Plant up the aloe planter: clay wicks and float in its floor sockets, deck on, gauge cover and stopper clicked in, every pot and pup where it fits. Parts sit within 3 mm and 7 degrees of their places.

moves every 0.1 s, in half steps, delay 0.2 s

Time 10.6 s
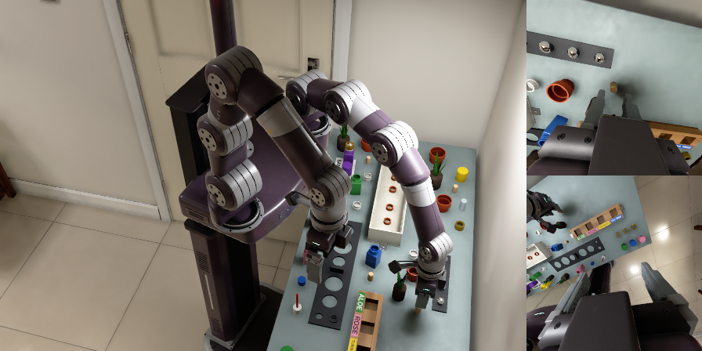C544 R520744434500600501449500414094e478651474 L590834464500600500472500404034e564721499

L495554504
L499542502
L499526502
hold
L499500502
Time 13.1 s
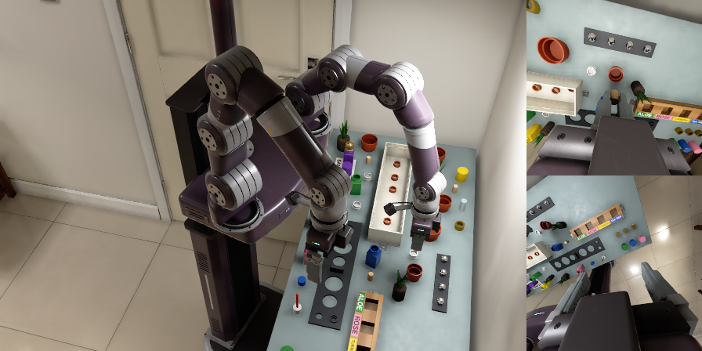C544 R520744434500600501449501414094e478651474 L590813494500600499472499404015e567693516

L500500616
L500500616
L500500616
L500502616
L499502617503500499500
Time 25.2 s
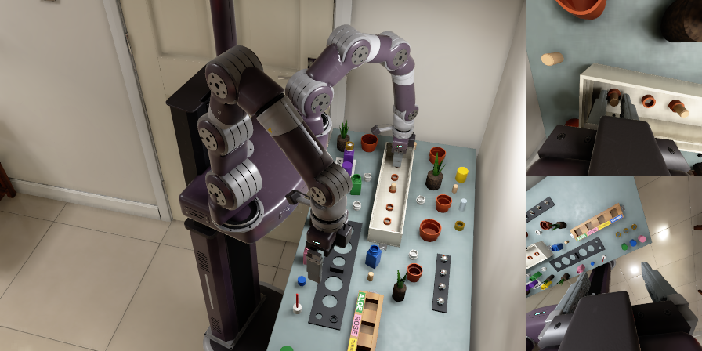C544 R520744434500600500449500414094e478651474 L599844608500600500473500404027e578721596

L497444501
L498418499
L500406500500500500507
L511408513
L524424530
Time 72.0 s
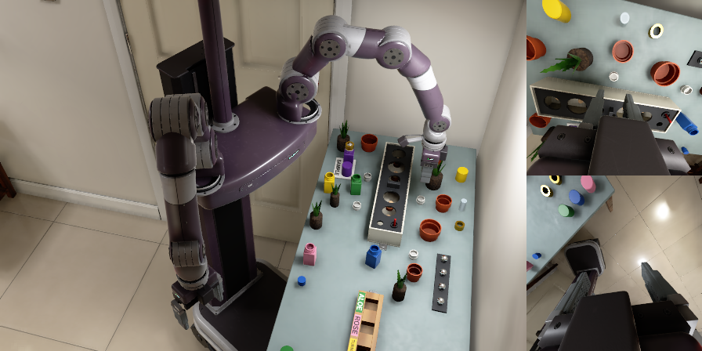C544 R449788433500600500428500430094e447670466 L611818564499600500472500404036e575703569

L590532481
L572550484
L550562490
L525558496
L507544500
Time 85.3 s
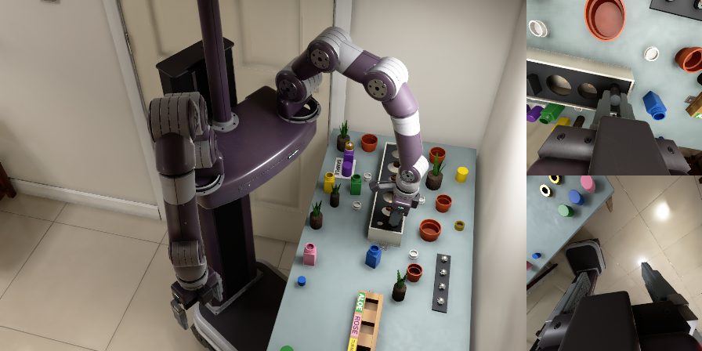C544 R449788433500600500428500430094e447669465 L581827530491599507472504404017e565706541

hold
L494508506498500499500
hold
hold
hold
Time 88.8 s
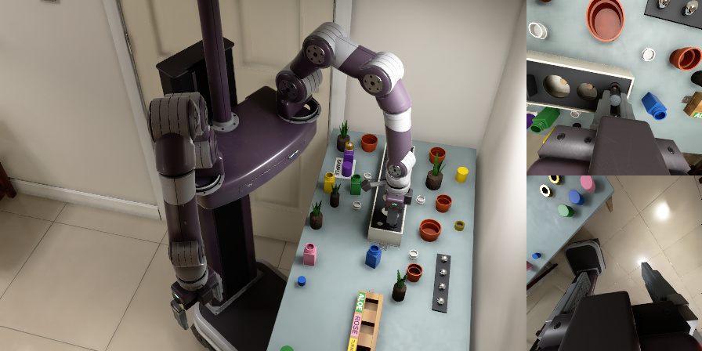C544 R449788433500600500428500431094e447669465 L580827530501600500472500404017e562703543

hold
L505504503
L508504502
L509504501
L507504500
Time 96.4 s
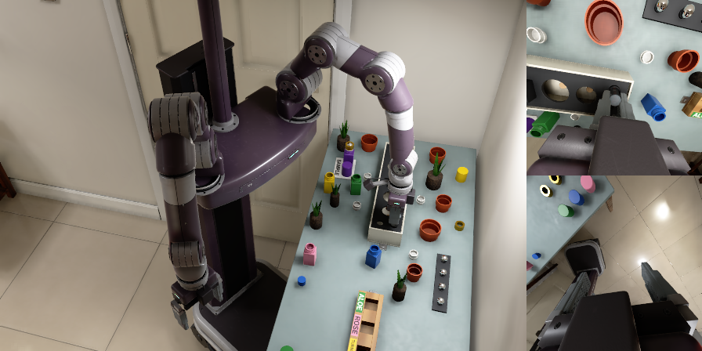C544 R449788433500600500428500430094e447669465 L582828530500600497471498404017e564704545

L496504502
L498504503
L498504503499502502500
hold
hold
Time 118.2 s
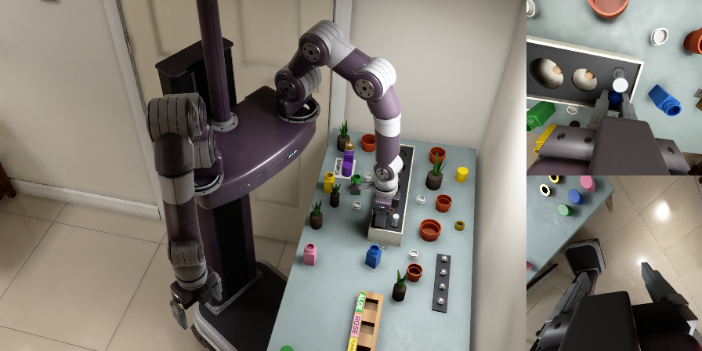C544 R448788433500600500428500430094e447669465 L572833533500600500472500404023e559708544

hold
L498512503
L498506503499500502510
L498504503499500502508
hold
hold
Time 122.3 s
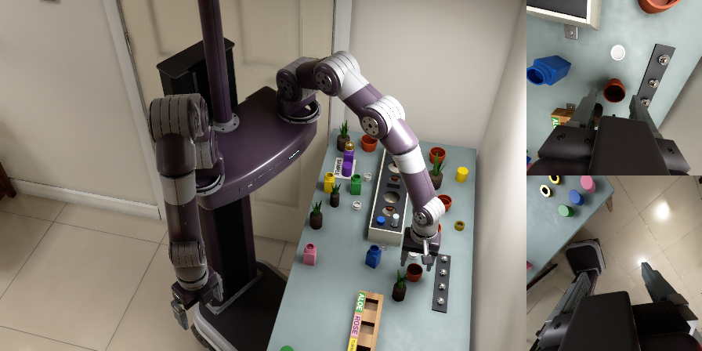C544 R449788433500600500428500430094e447669465 L592835493500600500596500472060e562723526

hold
hold
L500514500
L499528497
L498530499
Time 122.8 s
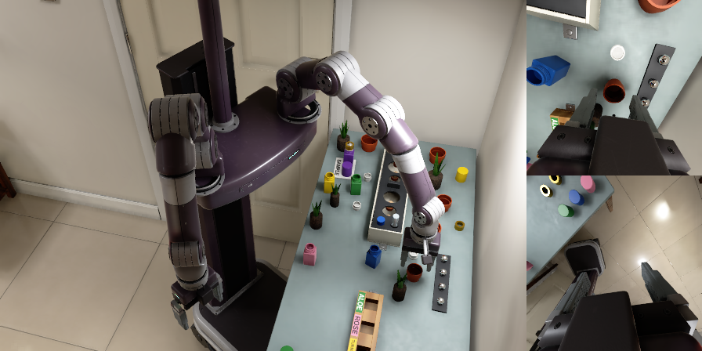C544 R449788433500600500428500430094e447669465 L592835493500600500596500472060e562723526

L499524502
L500514500
hold
hold
L501498503500500500478
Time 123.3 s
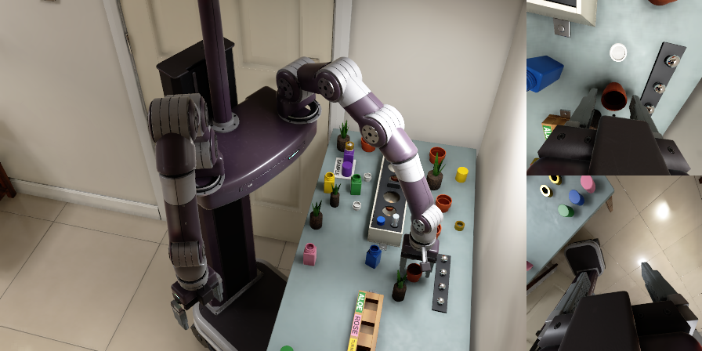C544 R449788433500600500428500430094e447669465 L592841492500600500596500472060e562729525

hold
hold
hold
hold
hold
hold
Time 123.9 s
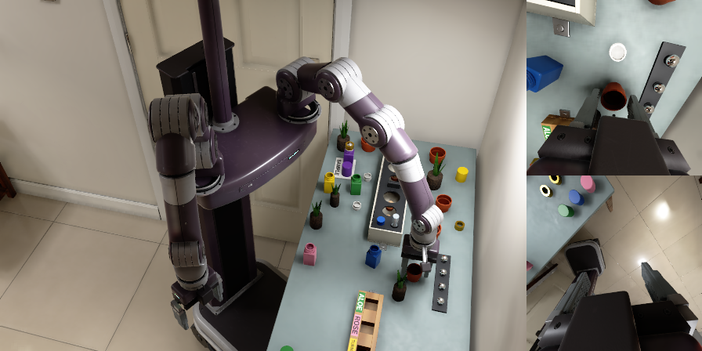C544 R449788433500600500428500430094e447669465 L592841492500600500596500472043e562729525

hold
L498472503
L498442503
L499414502
L497400505
L499398513
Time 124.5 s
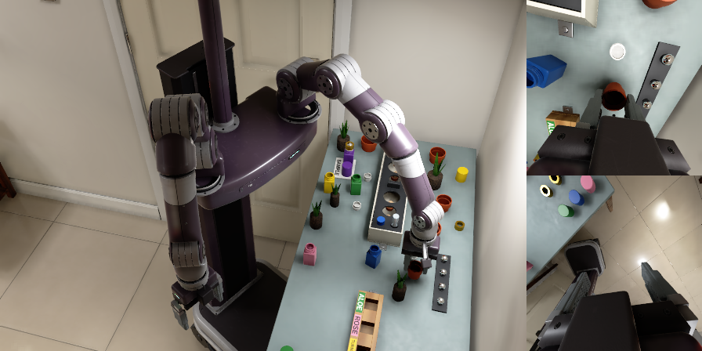C544 R449788433500600500428500430094e447669465 L592836492500600499596499472042e562724525

L499406530
L499426557
L500446583
L499468601
L498484610
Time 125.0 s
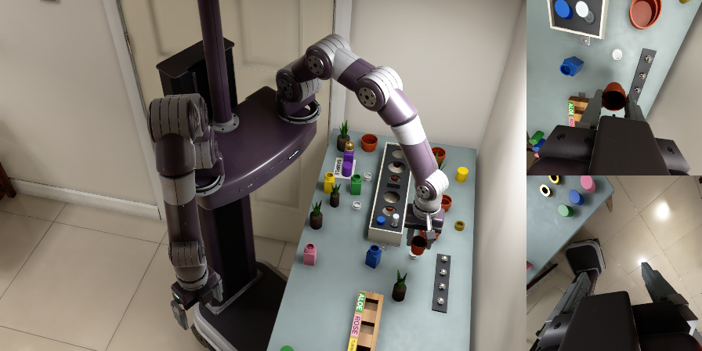C544 R449788433500600500428500430094e447669465 L592812498501600499596499472042e559702532

L499496613
L499502613
L498502615
L498502615
L499502613
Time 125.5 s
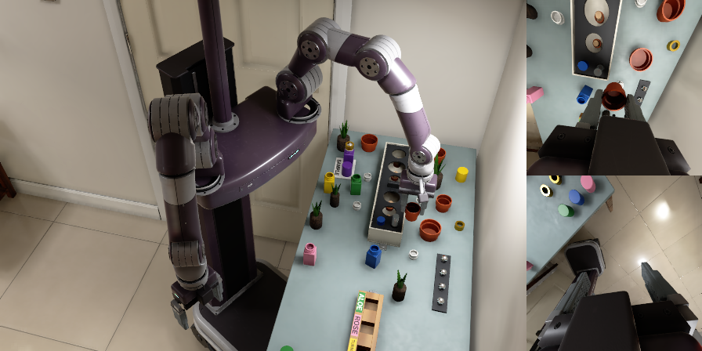C544 R449788433500600500428500430094e447669465 L591808524500600499596500472042e560692547

Re501500498 L498504615e502494564
L498504615
L499506613
L497514612
L498526607
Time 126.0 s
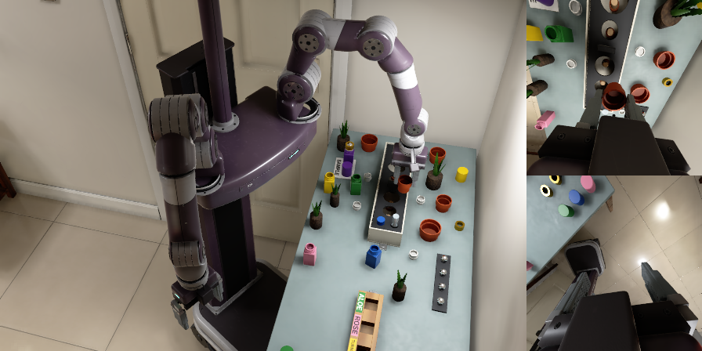C544 R449788433500600500428500430094e447669465 L591809550500600499596500472042e561689564

L498544591
L501558570
L499558541
L499548518
L499526506
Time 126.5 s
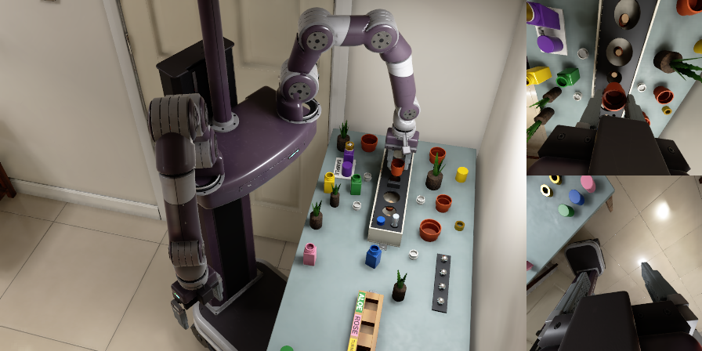C544 R449788433500600500428500430094e447669465 L591818577499600499596500472042e566695578

hold
hold
hold
hold
L499500497
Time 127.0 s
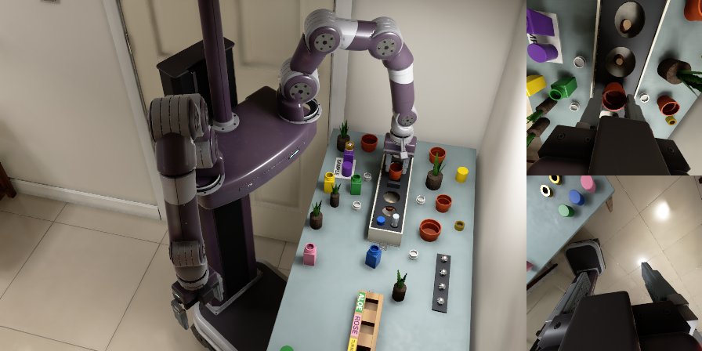C544 R449788433500600500428500430094e447669465 L591824579500600499596500472042e569701579

L500502493
L499506495
L498508499
L499510502
L499510502
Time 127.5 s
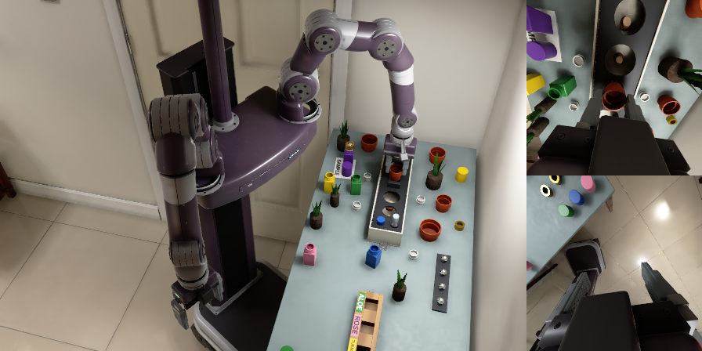C544 R449788433500600500428500430094e447669465 L591825578500600499596500472042e569701579

L497510501
L497510501
L499510502
L499510502
L497510501
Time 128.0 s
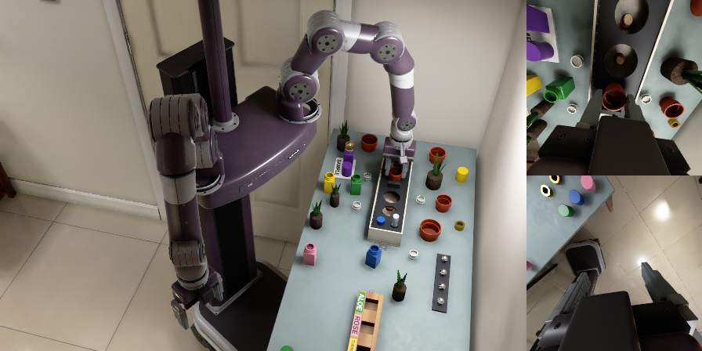C544 R449788433500600500428500430094e447669465 L591828578500600499596500472042e570704579

L497510501
L499510502
L499508502500500500514
L499504502
hold
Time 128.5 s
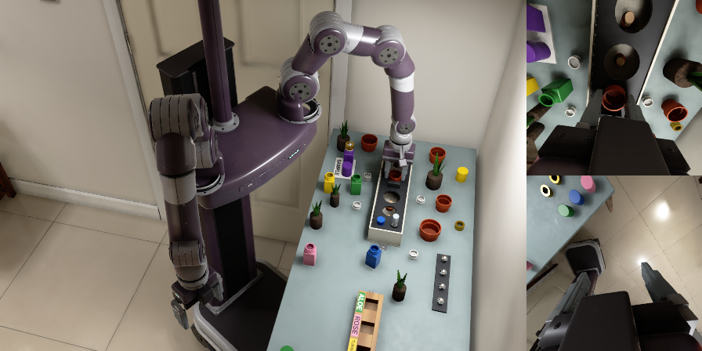C544 R449788433500600500428500430094e447669465 L591831578500600499596500472042e571707579

hold
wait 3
L497470501
L501442498500500500510
L514432485
L530440469
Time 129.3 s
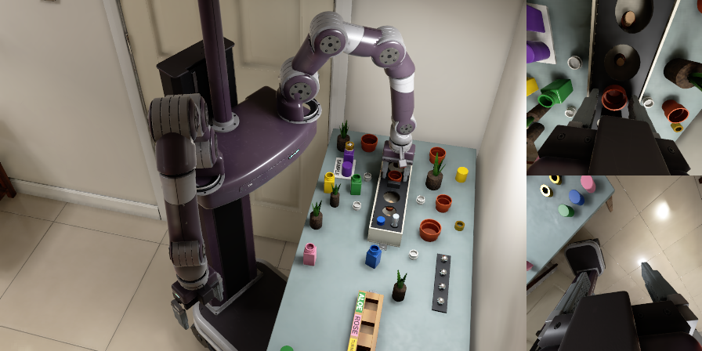C544 R449788433500600500428500430094e447669465 L591830578500600499596500472056e571705579

L552460450
L574480437
L590494437
L598500446
L598508462
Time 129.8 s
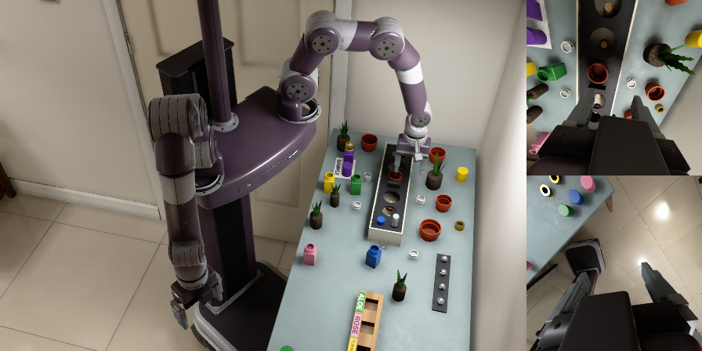C544 R449788433500600500428500430094e447669465 L601818569500600500596500472066e570698572

L592520477499500497500
L570546487
L546568492
L523568497
L507552500
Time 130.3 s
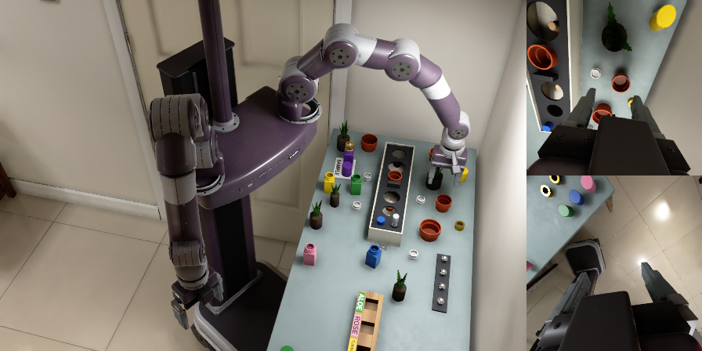C544 R449788433500600500428500430094e447669465 L624821559499600500596501472066e581712567

L499528502
hold
hold
hold
L498516496
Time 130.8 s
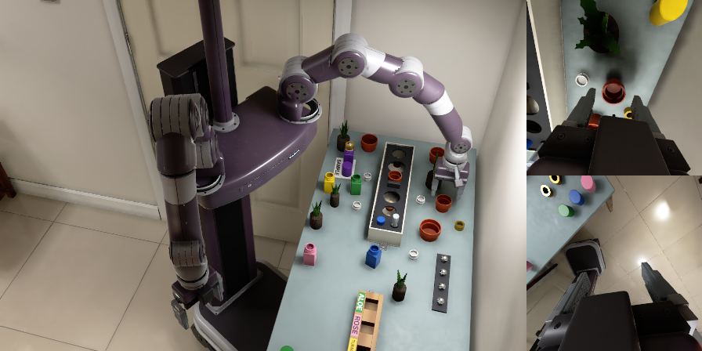C544 R449788433500600500428500430094e447669465 L628834559500600500596500472066e584723566

L498530492
L497532494
L498524499
L497514501
hold
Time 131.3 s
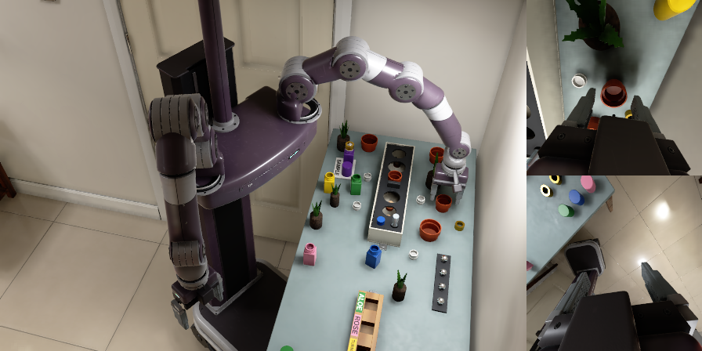C544 R449788433500600500428500430094e447669465 L628839557500600500596500472066e584727565

L499500502
L499498502498500499478
hold
hold
hold
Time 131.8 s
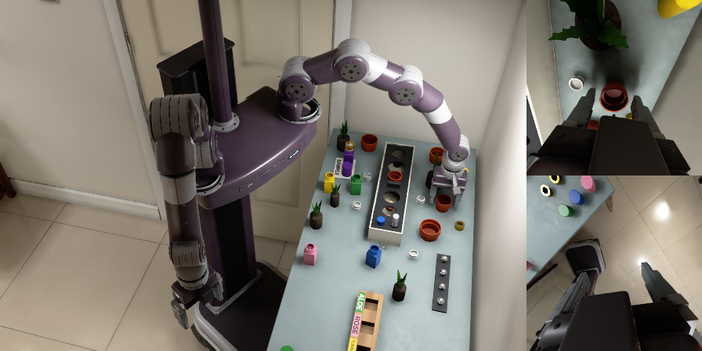C544 R449788433500600500428500430094e447669465 L627841557500600500596500472066e584729566

hold
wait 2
L499500502500500500496
hold
hold
L497470501
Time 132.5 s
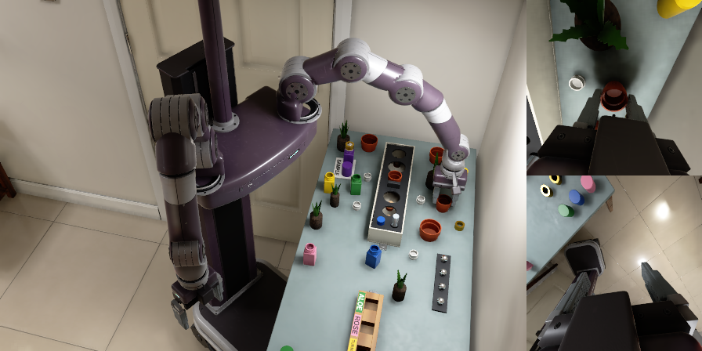C544 R449788433500600500428500430094e447669465 L627841557500600499596499472046e584729566

L497440501
L497410501
L493394500
L475394495
L454408487
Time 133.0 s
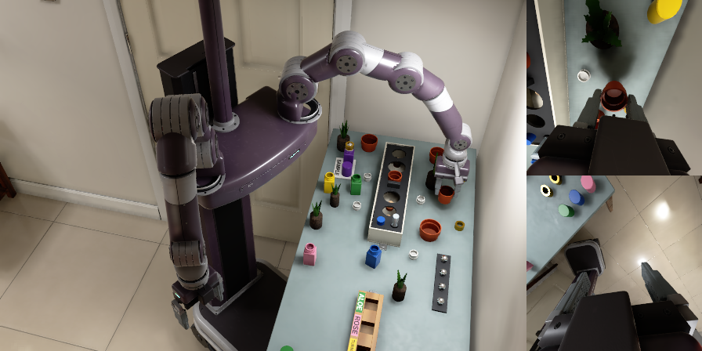C544 R449788433500600500428500430094e447669465 L627831557501600499596499472046e583719566

L429430479
L407450473
Re501500498 L392470472e437446482
L388482470
L388492470
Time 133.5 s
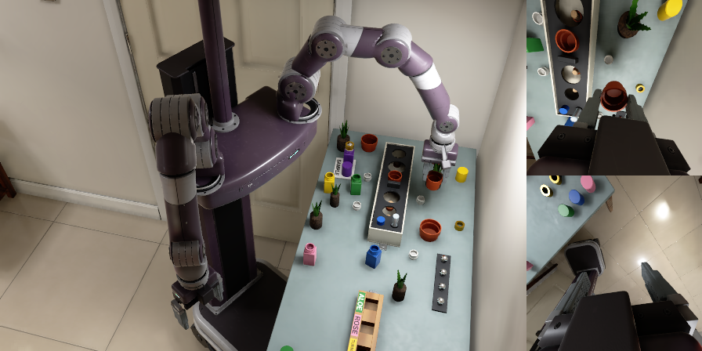C544 R449788433500600500428500430094e447669465 L611809553501600500596498472046e572697564

L390502471
L404516474
L422528480
L453550489
L481564496
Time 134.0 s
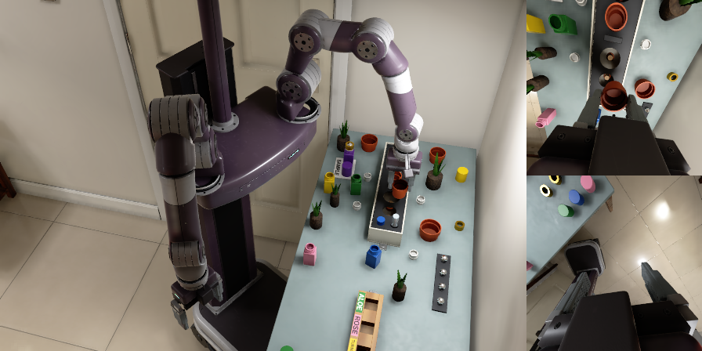C544 R449788433500600500428500430094e447669465 L585810545501600500596499472046e558689558

L497562501
L499548502
L499526502
hold
hold
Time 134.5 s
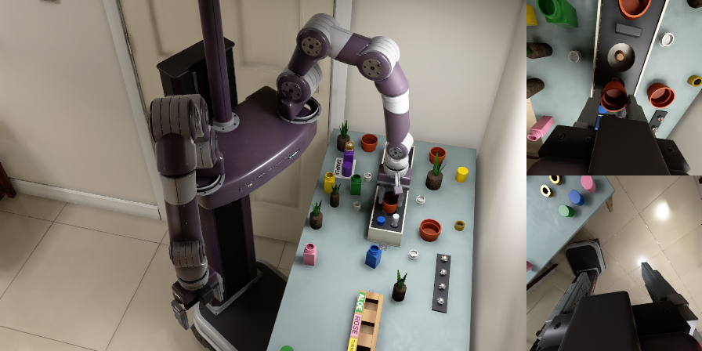C544 R449788433500600500428500430094e447669465 L581823544500600500596500472046e561699554

hold
L499500502
L501500503
L501502505
L501504505
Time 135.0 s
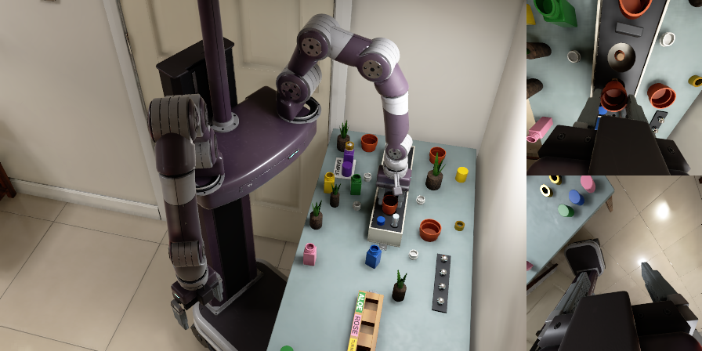C544 R449788433500600500428500430094e447669465 L581824544500600500596499472046e562700554

L501506503
L499508502
L499508502
L499510502
L499510502
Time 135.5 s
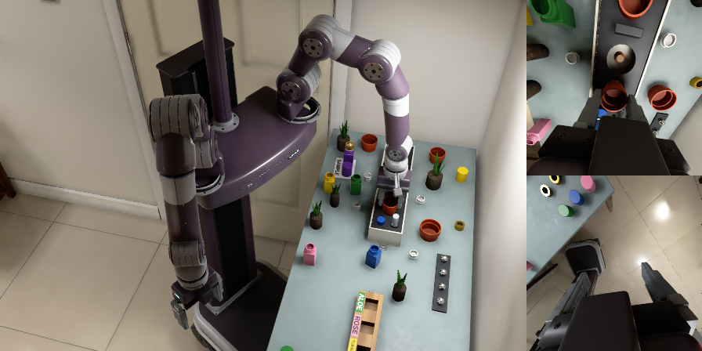C544 R449788433500600500428500431094e447669465 L581826544500600500596500472046e563701554

L499508502
L499508502
L499508502
L499508502
L499508502
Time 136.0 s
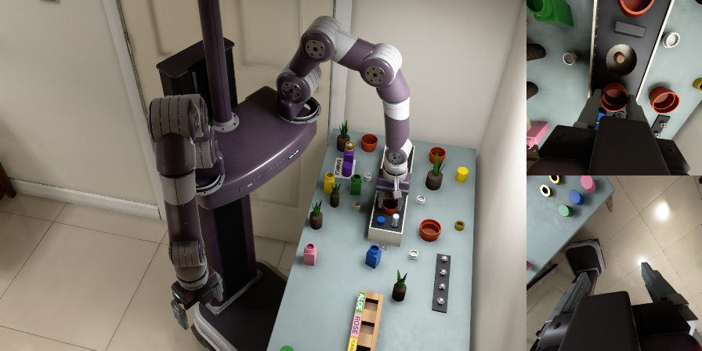C544 R449788433500600500428500430094e447669465 L581829544500600500596499472046e563704553

L497510501
L497510501
L499508502500500500515
hold
hold
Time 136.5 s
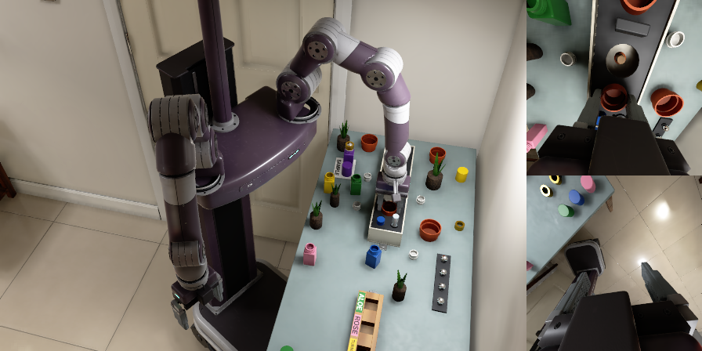C544 R449788433500600500428500430094e447669465 L581831544500600500596499472046e564706553

hold
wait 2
L499472502
L499444502500500500520
L502428501
L508428498
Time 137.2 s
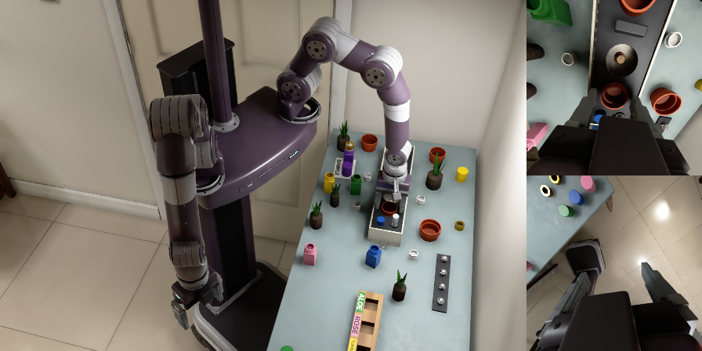C544 R449788433500600500428500430094e447669465 L581828544500600500596499472064e564705553

L533442487
L558462476
L581482464
L593500459
L593522459
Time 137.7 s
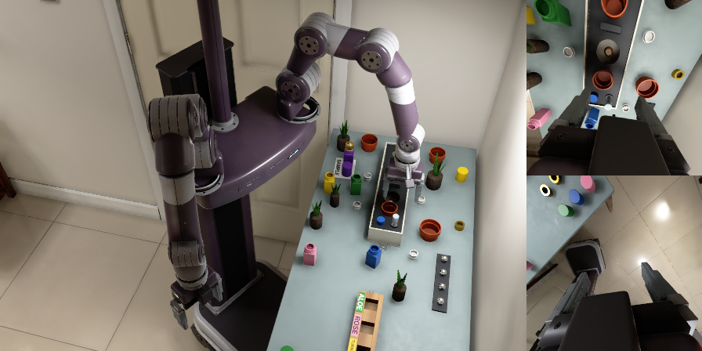C544 R449788433500600500428500430094e447669465 L589814540500600500596500472081e561694555

L585542466
L561564475
L536576486
L515570495
L503550499
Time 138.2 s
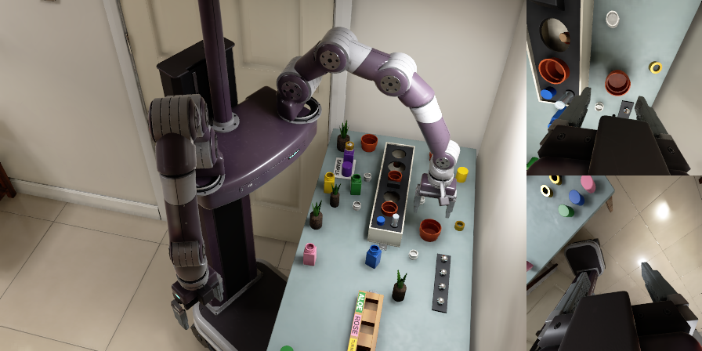C544 R449788433500600500428500430094e447669465 L609823532499600500596501472081e573708550

L497526501
L497508501
hold
hold
L498514499500502500500
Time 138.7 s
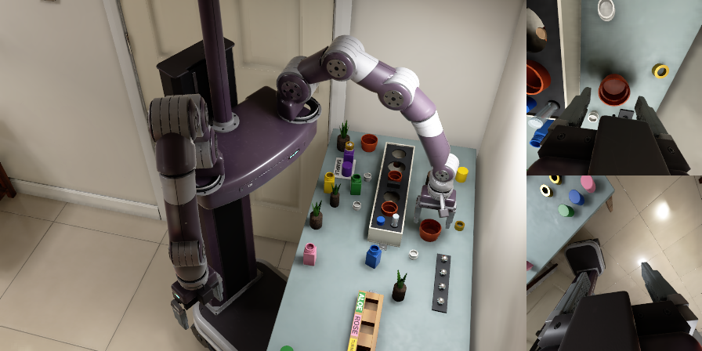C544 R449788433500600500428500430094e447669465 L611834531500600500596500472081e575719548

L498530499
L498534499
L500524500
L499514502
hold
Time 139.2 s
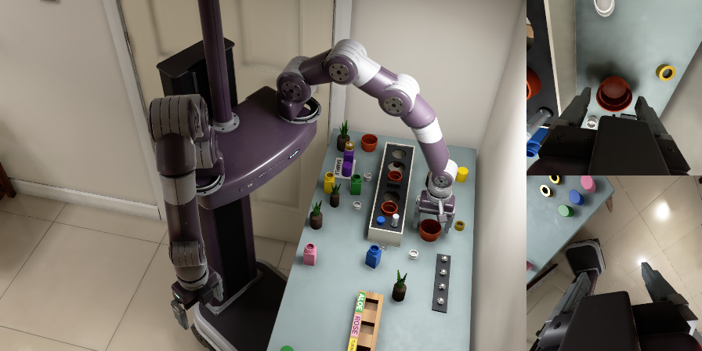C544 R449788433500600500428500430094e447669465 L611840530500600500596500471081e576723548

L499500502
L499498502500500500476
hold
hold
hold
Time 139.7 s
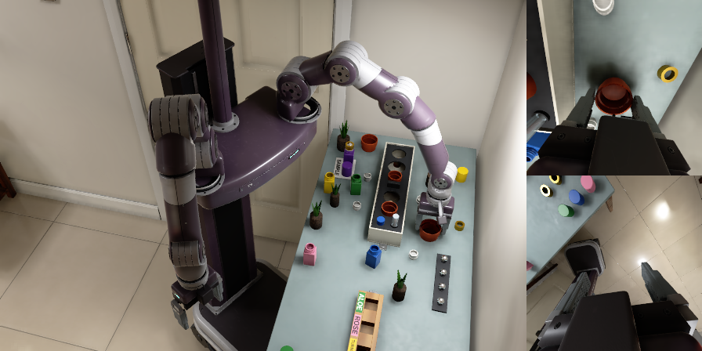C544 R449788433500600500428500430094e447669465 L611841531500600500596500471063e576725548

hold
hold
L499472502
L499442502
L497414501
L495400504
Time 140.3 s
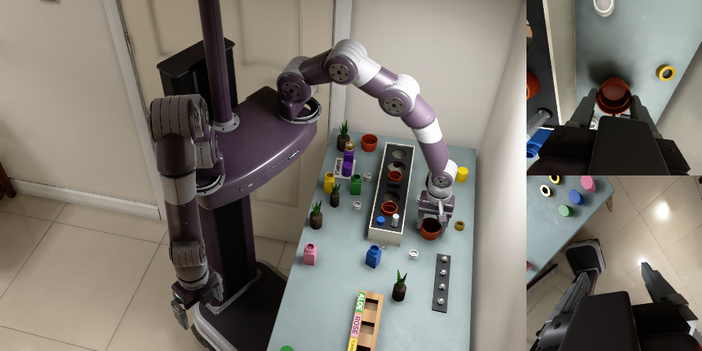C544 R449788433500600500428500430094e447669465 L611838531500600500596500471060e576724548

L494400518
L490412538e475430532
L484434567
L477454591
L475474603
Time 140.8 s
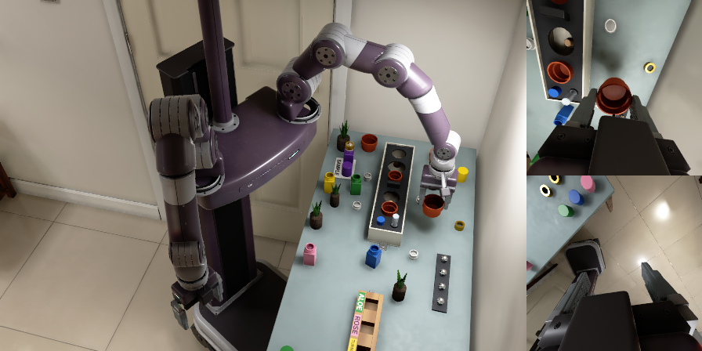C544 R449788433500600500428500430094e447669465 L610815535501600499596499471060e571703552

L473488607
L472496608
L472498608
L472500611
L471504610
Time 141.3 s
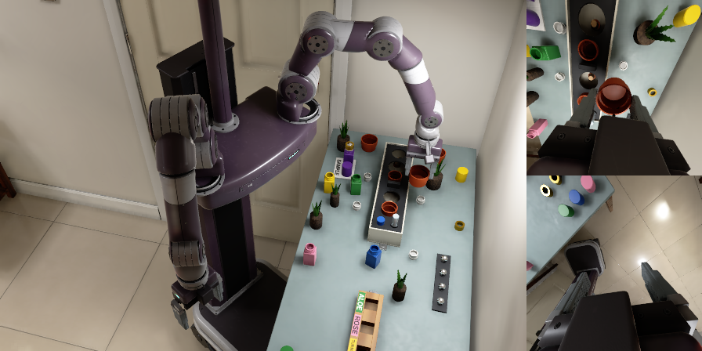C544 R449788433500600500428500430094e447669465 L603810562500600499596500471060e567693567

L472514608
L474524601
L480540578
L488554553
L494554526
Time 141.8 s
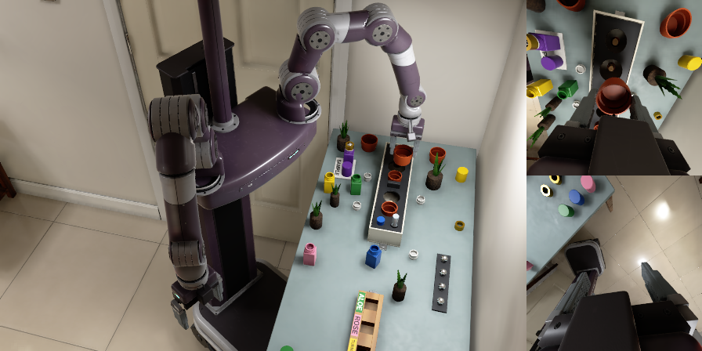C544 R449788433500600500428500430094e447669465 L596814588500600499596500471060e565693584

L497544510
L499526502
hold
hold
hold
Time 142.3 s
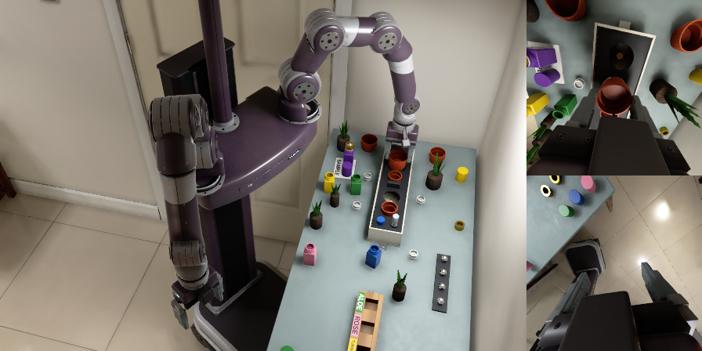C544 R449788433500600500428500430094e447669465 L595825593500600500596500471060e569702588

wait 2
L498500499
L497500498
L497504498
L498508499
L500510500
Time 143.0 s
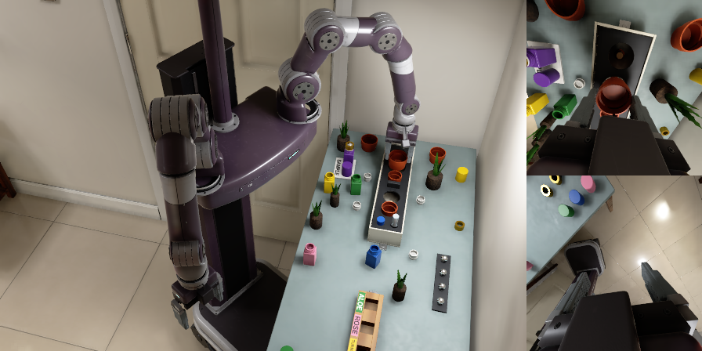C544 R449788433500600500428500430094e447669465 L595825592500600500596500471060e569702588

L499510502
L499510502
L499510502
L497510501
L497510501
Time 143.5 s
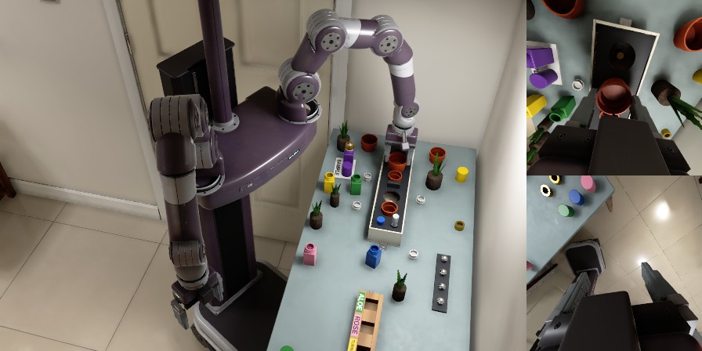C544 R449788433500600500428500430094e447669465 L595827592500600500596500471060e570704588

L497510501
L500510500
L500510500
L499510502500500500516
L497506501
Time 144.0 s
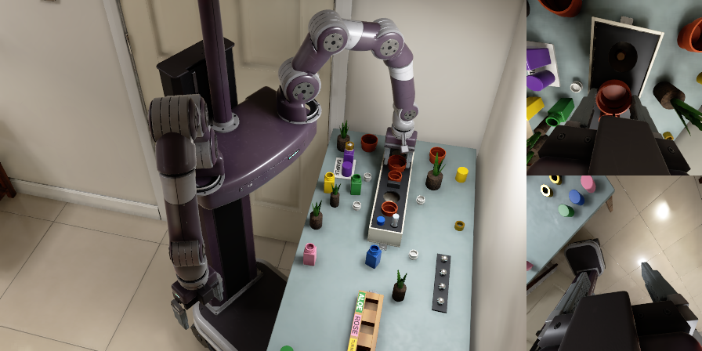C544 R449788433500600500428500430094e447669465 L595831592500600500596500471060e572707588

hold
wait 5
L497498501
hold
hold
hold
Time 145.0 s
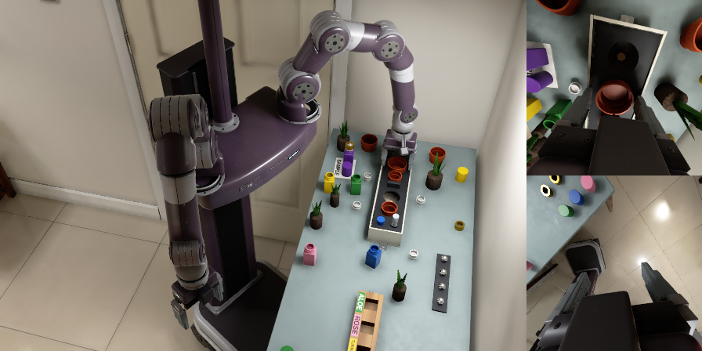C544 R449788433500600500428500430094e447669465 L595832592500600500596500471076e572708588

L497472501
L501448503500500500495
L515438514
L531442527
L554458546
L573476561
